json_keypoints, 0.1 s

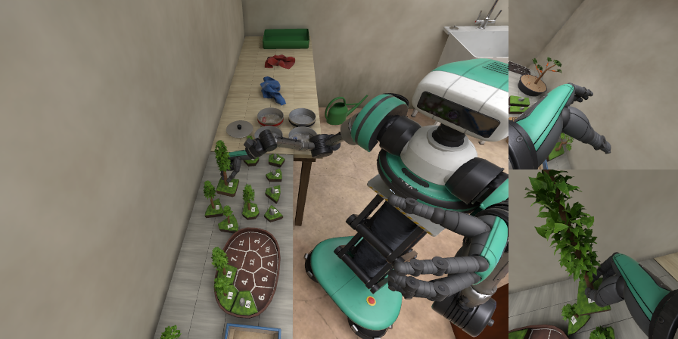R 521 -457 229, 64 25 -73, 36 -93 0, 3, tips 15 33 124, 16 57 125, 7 45 63, -10 42 56, -22 42 51. L 524 130 681, 61 -79 -2, -79 -60 -13, 96, tips 15 12 123, 21 -106 124, 4 -106 125, -13 -107 122, -28 -104 102. Base. Camera 763 171 1001, -34 -58 -74, -83 56 -5
{"right": {"points": [444.9, -487.2, 316.6, 517.1, -446.4, 229.2, 525.4, -467.6, 229.1], "thumb": [15.2, 33.2, 124.2], "index": [16.3, 56.6, 125.2], "middle": [6.6, 45.2, 63.1], "ring": [-10.4, 42.4, 55.9], "little": [-21.9, 41.6, 51.0]}, "left": {"points": [450.9, 225.1, 683.9, 478.6, 95.1, 673.3, 569.8, 165.1, 688.9], "thumb": [15.1, 12.0, 123.1], "index": [21.1, -105.6, 124.2], "middle": [4.0, -106.2, 125.3], "ring": [-12.6, -106.9, 121.5], "little": [-28.1, -104.4, 102.2]}, "base": [0.0, 0.0, 0.000]}

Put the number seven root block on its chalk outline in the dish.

{"right": {"points": [477.5, -450.6, 329.3, 548.9, -408.6, 242.0, 556.8, -427.0, 241.9], "thumb": [17.4, 44.3, 121.2], "index": [18.0, 45.6, 121.3], "ring": [-10.6, 42.6, 55.6], "little": [-21.2, 40.8, 51.6]}, "left": {"points": [450.7, 225.5, 684.0, 478.3, 95.5, 673.5, 569.5, 165.4, 689.0]}, "base": [0.0, 0.1, 0.000]}
